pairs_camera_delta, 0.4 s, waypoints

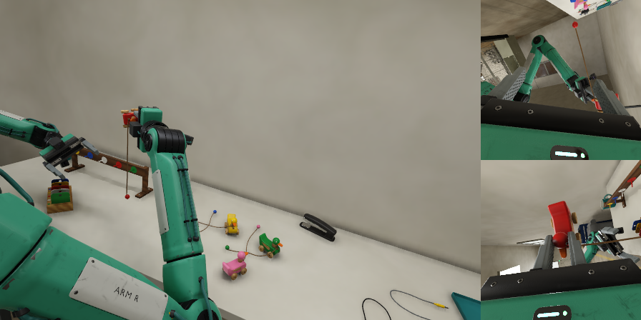R -292 -116 737, -59 -38 72, -17 92 35, 23. L -516 9 823, 81 44 -39, 58 -63 52, 110. Camera 1451, 17 -92 -35

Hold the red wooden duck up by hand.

R: position x=-35 y=-31 z=-28 rotation rx=+4.0 ry=-5.4 rz=+7.6 grip=-23 | L: position x=+27 y=+11 z=-6 rotation rx=+0.0 ry=-0.1 rz=+0.0
